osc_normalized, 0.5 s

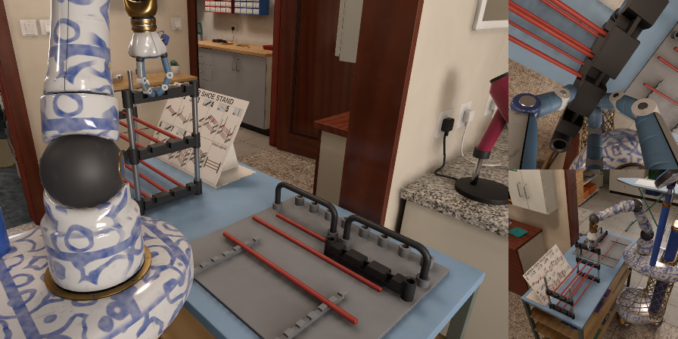R 378 383 1145, 8 2 -100, 2 -100 -1, 20, tips 0 -29 147, 9 8 144, -10 8 143. Base. Camera -104 -541 1366, 62 68 -40, 75 -67 2

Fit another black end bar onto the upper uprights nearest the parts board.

[0.002, 0.003, 0.000, 0.000, 0.000, 0.000, 0.64, 0.000, -0.157, 0.062, 0.004, 0.090, 0.017, 0.000, 0.094, 0.016, 0.000, 0.000, 0.000]
